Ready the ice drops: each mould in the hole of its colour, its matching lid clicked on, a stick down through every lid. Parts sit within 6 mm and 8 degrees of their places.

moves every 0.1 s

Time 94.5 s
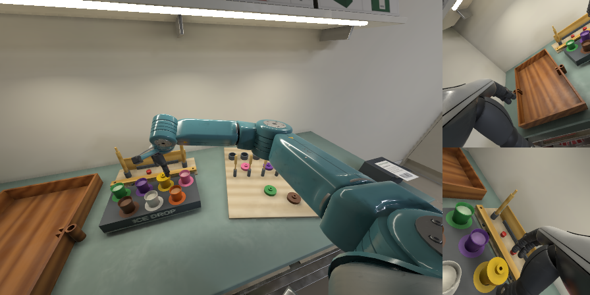C533 R446591356502600504439498579062t515508624i524585625m506585625e534550337 L379548224500600500562500421096t515512623i521394624m504394625e391544147 E462533

R531483514500516500500
R531493513500518500500
R529499513500519500500
R527502512500519500500
R526503511500519500500
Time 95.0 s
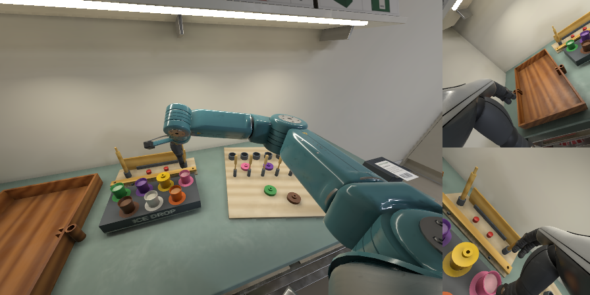C533 R461587362503600503464498593062t515508624i524585625m506585625e542548338 L379548224500600500562500421096t515512623i521394624m504394625e391544147 E462533

R524504511500519500500
R523505510500519500500
R522506509500520500500
R521507509500520500500
R521507510500519500500
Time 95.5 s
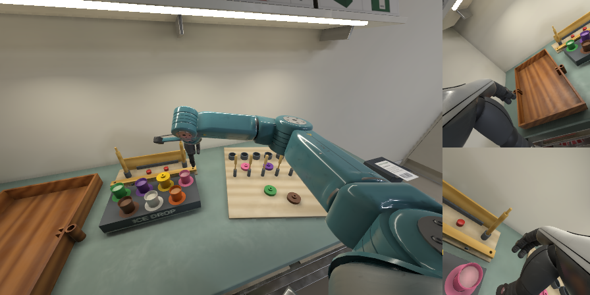C533 R474589368503600502503498600062t515508624i524585625m506585625e546549338 L379548224500600500562500421096t515512623i521394624m504394625e391544147 E462533

R520506509500519500500
R520506509500519500500
R519507508500519500500e502498500
R520507509500519500500e503492500
R520507509500519500500e502488501
